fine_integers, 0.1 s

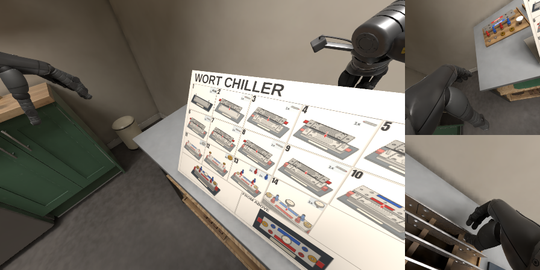R 780 -133 97, 0 0 -100, 94 -33 0, 14, tips 15 32 125, 24 61 125, 6 61 126, -10 40 67, -21 39 60. L 368 505 256, 0 0 -100, -100 0 0, 96, tips 15 12 123, 21 -106 124, 4 -106 125, -13 -107 122, -28 -104 102. Base. Head 28 23. Camera 263 45 366, 62 43 -66, 43 -89 -17
78002,-13261,9653,-25622,-18173,16,1391,1516,3220,12453,2370,6112,12534,600,6108,12551,-971,4005,6657,-2082,3900,5975,36772,50518,25561,22202,-22194,-5,9600,1502,1198,12309,2112,-10566,12424,398,-10619,12530,-1257,-10691,12154,-2816,-10436,10223,0,0,0,4825,3992

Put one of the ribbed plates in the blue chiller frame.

77981,-13347,8030,-25626,-18169,26,1375,1508,3228,12450,2391,6129,12483,599,6124,12558,-975,4008,6669,-2047,3903,5978,36795,50495,25553,22210,-22204,-8,9600,1502,1198,12309,2112,-10566,12424,398,-10619,12530,-1257,-10691,12154,-2816,-10436,10223,-3,3,3,4826,3992
